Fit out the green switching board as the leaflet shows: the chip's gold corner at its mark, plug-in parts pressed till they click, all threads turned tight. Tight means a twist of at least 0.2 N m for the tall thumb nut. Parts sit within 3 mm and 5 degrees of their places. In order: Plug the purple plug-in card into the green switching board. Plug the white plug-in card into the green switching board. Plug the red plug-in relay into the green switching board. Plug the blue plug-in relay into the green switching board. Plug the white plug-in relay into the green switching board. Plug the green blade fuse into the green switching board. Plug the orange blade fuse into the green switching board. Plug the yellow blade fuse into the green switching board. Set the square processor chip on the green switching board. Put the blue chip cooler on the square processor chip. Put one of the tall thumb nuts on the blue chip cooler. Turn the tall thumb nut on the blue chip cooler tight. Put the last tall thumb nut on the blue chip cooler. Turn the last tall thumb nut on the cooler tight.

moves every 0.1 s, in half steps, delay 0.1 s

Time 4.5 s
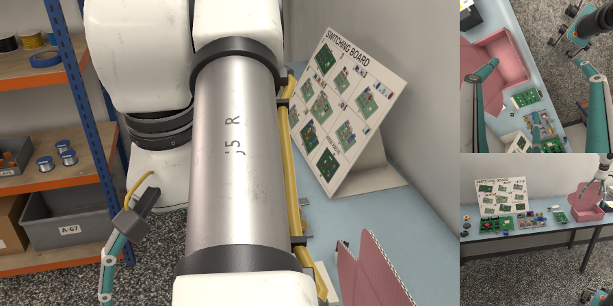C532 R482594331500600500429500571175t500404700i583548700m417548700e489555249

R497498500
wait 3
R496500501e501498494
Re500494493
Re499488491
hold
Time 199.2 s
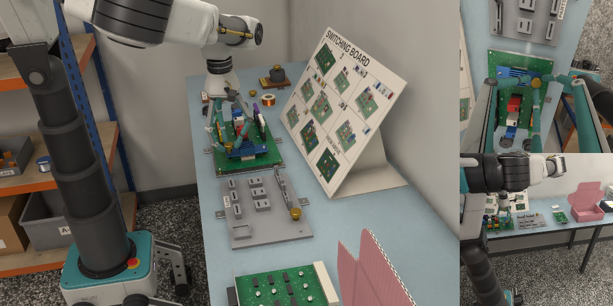C532 R486641487500600500401500512028t500479699i517510699m482510700e462533409

R498498501500364500500
R498496501502364499500
R497496502500364500500
R498496501500362500500e505484504
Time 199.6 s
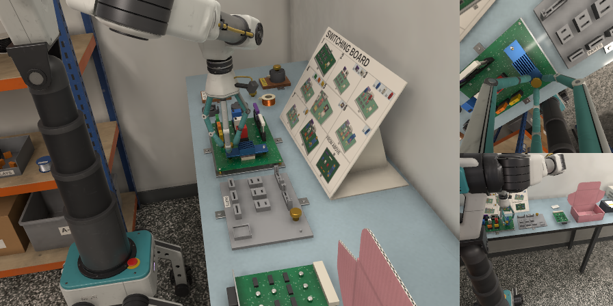C532 R486641487500600500421500439028t500479699i517510699m482510700e463531410

R498498501500362500500
R498498501500364500500
R497498502500364500500
R497498502500364500500e505486504
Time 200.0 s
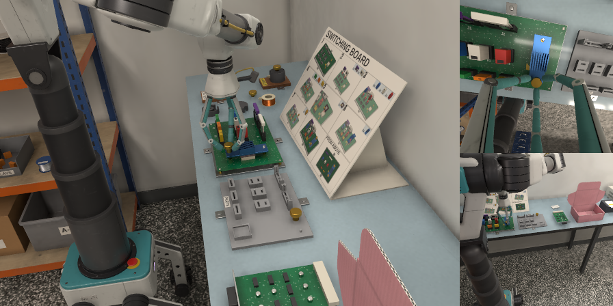C532 R486641487500600500486500401028t500479699i517510699m482510700e464528411

R497498502500364500500
R498498501500364500500
R498496501500364500500e504484502
R498498501500364500500
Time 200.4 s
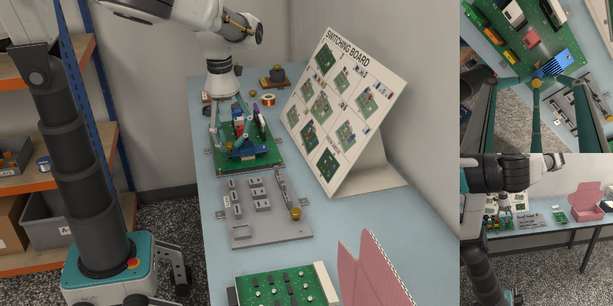C532 R486641487500600500559500419028t500479699i517510699m482510700e465526412

R497498502500364500500
R497498502500364500500
R498498501500364500500e503484500
R498498501500362500500
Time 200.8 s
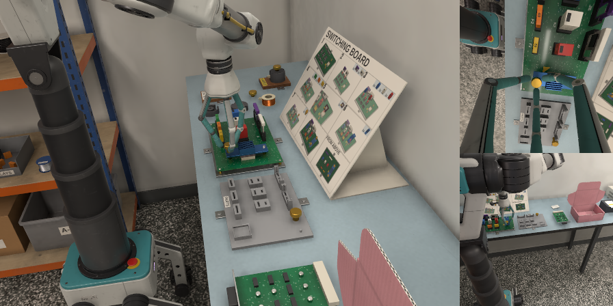C532 R486641487500600500599500484028t500479699i517510699m482510700e466524413

R498498501500362500500
R500496503500368500500t500502500i498498500m503498499
R498498501500390500500t500504500i496497500m505497499
R498498501500418500500t500504500m505497500
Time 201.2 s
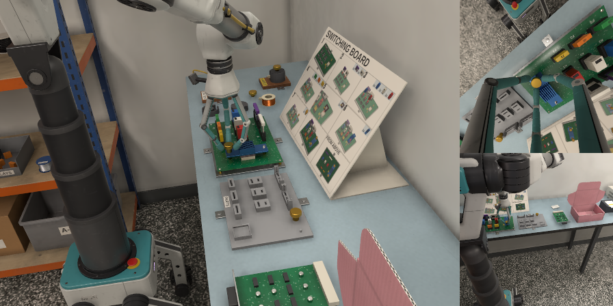C532 R486641487500600500582500557025t500481699i516509699m484509699e467522414

R497498502500450500500t500504500i499500500m500500501
Rt500503499i495496498m505498498
Rt500508497i489492495m512494495
Rt500512495i483488493m519491492
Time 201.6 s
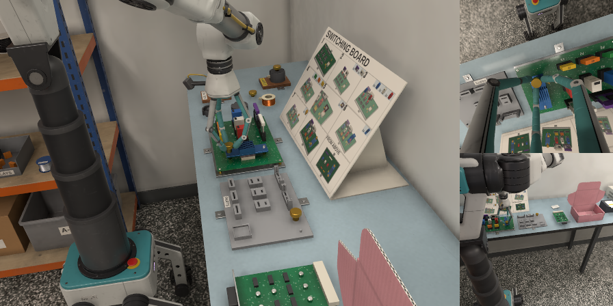C532 R486641487500600500563500578022t500483699i515509699m485508700e467521414

Rt500512496
hold
R497496502500510500500
R498496501500528500500
R498496501500560500500e498500497
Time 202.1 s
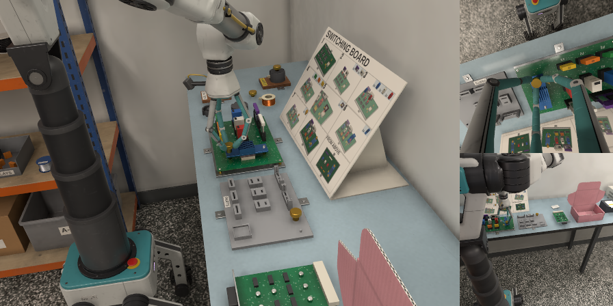C532 R486642487500600500565500576020t500484698i514508699m486508699e467521414

R497496502500596500500
R497496502500624500500i482491493
R497496502500638500500
R497496502500644500500
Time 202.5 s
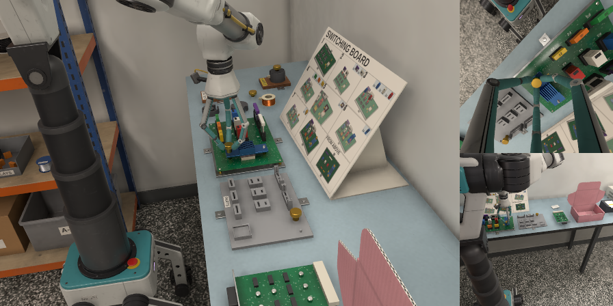C532 R486642487500600500595500533020t500484698i515507699m486508699e466522414

R497496502500646500500e494510492
R497498502500646500500i481492493
R498496501498646501500
R498496501498646501500
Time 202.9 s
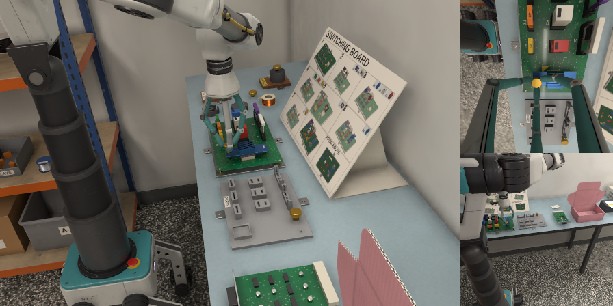C532 R486642487500600501588500453020t500484698i514508699m486508699e466524413

R498496501498648501500
R498498501499648498500e493516493
R498498501499648498500
R498496501499646498500
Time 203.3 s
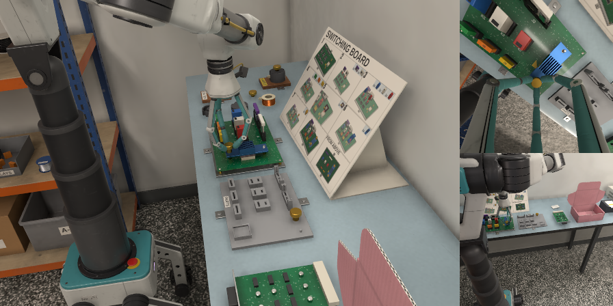C532 R486642487500600500524500403020t500484698i514508699m486508699e465527412

R498496501500646500500e491514491
R498498501500646500500
R498498501500646500500
R497498502500646500500
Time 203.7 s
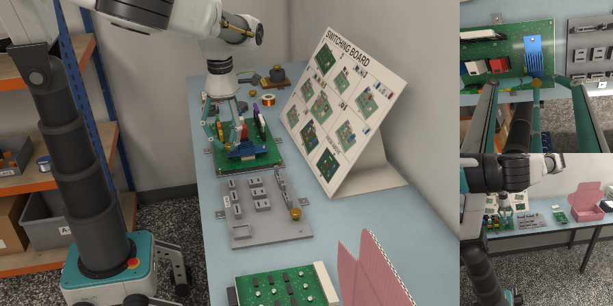C532 R486642487500600500445500417020t500484698i514508699m486508699e464529411

R496496501500646500500e491514491
R496496501500648500500
R497498502500648500500
R497498502500648500500
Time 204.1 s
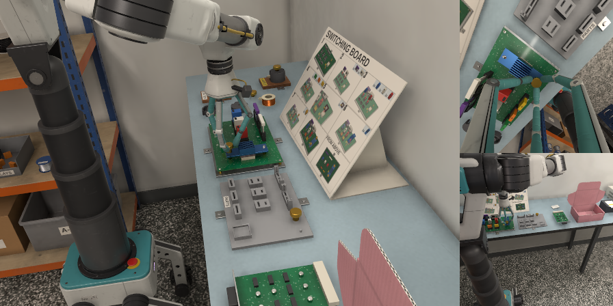C532 R486642487500600500401500485020t500484698i514508699m486508699e462532410

R498498501500646500500e490516492
R497498500500646500500
R498496501500646500500
R497498502500646500500
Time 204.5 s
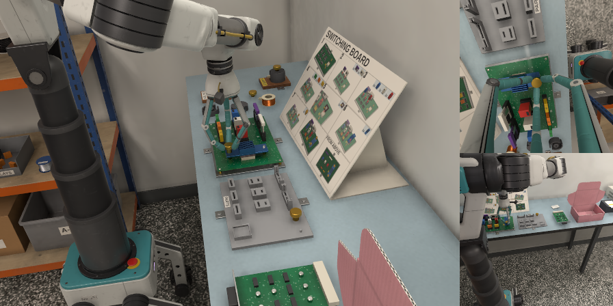C532 R486642487500600500422500563020t500484698i514508699m486508699e461535409

R497498502500646500500e491516494
R497498502500628500500
R497496502500592500500
Rt500505498i491496497m509495497
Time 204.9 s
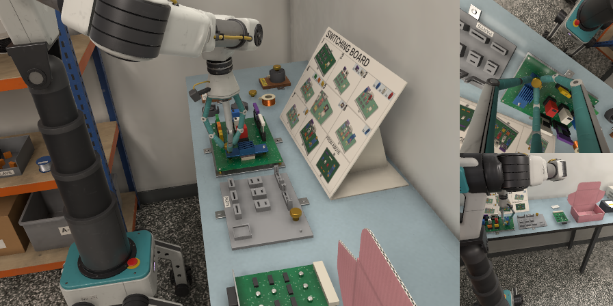C532 R486642487500600500489500599020t500484698i514508699m486508699e459538408

R497496502500512500500t500501500i500500501m501500500
R497498502500468500500t500499500i501500500m499501500
R497498502500420500500t500499500i501501500m499501500
R498498501500384500500t500499499i501501499m499501499
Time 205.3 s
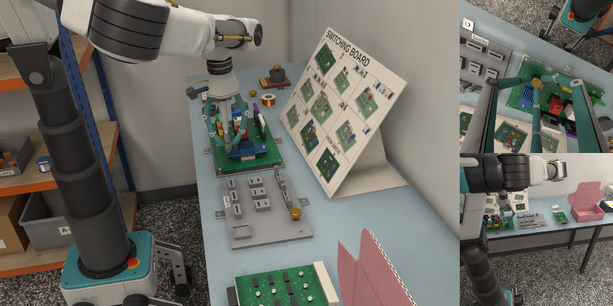C532 R486642487500600500485500599024t500482699i516509699m484509699e459538408

R498498501500364500500t500499500e509478503
R498498501500358500500
R498498501499354498500
R498496501499354498500i501500500
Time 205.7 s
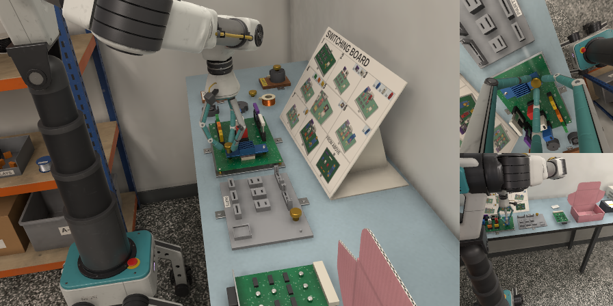C532 R486642487500600500426500567025t500481699i516510699m484510699e461536408

R497496502500354500500
R498496501500354500500t500499501m499500501e507480503
R498498501500354500500
R498498501500354500500t500499500
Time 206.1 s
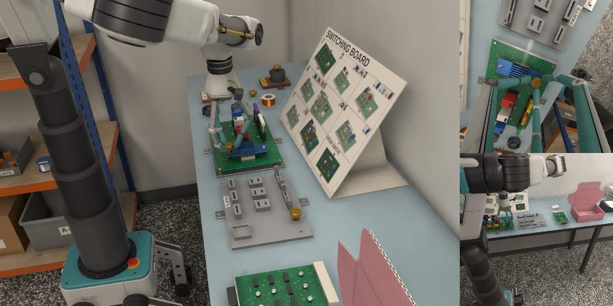C532 R486642487500600500402500481027t500480700i517510699m483510699e462532410

R498498504500354500500
R497498502500354500500i501501501e506484505
R497498502500354500500m499500500
R498498501500354500500
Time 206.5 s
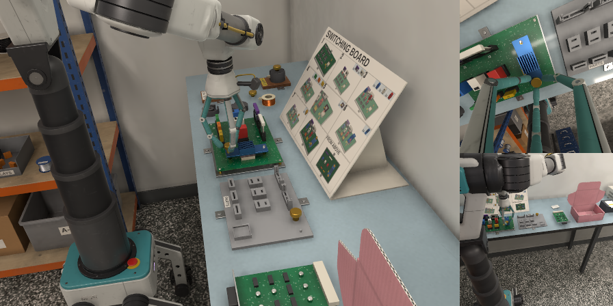C532 R486642487500600500448500415028t500480699i518511700m482510699e464529411

R498498501500354500500
R498498501502354499500e504484502
R498498501502354499500
R497498502500354500500
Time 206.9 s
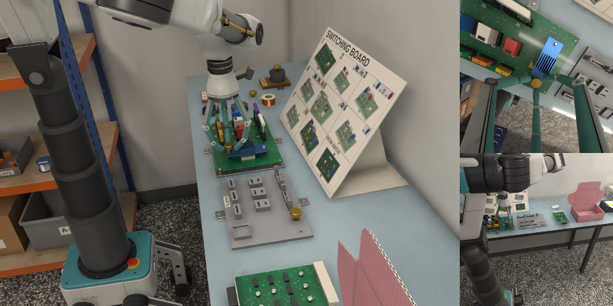C532 R486642487500600500518500402029t500480699i518511700m482510700e464528412

R498496501500354500500
R498498501500354500500e504484502
R498498501500354500500
R497498502500354500500
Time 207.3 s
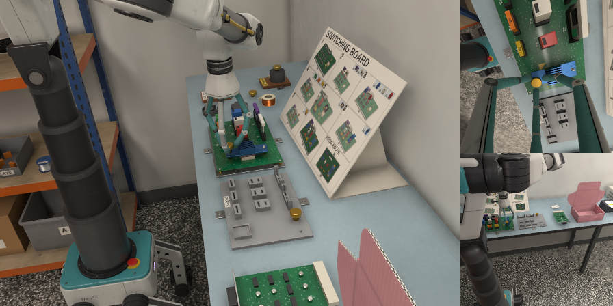C532 R486642487500600500585500447029t500480699i518511700m482510700e465525412

R497496502500354500500
R497498502500354500500e505488507
R498498501500354500500
R498498501500370500500t500504501i495497500m505498500
